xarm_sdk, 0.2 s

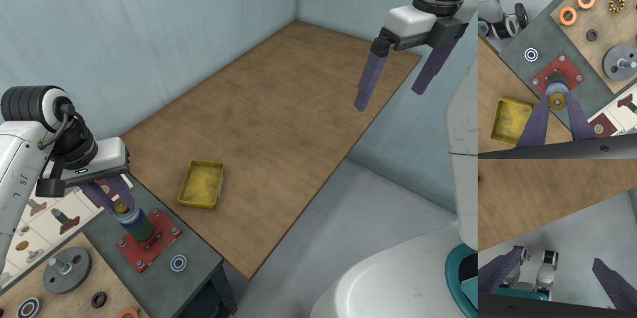R 410 -161 316, 0 0 -100, 0 -100 0, 128. L 432 427 191, 0 0 -100, 4 100 0, 29. Base. Camera 95 249 658, 61 -16 -78, -31 -95 -6
right.set_servo_cartesian([409.6, -161.0, 316.5, -179.9, 0.0, 0.0])
right.set_gripper_position(850)
left.set_servo_cartesian([432.1, 426.9, 190.9, 180.0, 0.1, 178.0])
left.set_gripper_position(192)
base.move(0.0, 0.0, 0.0)

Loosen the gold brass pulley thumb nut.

left.set_servo_cartesian([432.0, 426.7, 190.6, 180.0, 0.1, 204.0])
left.set_gripper_position(2)
base.move(-0.1, 0.0, 0.0)
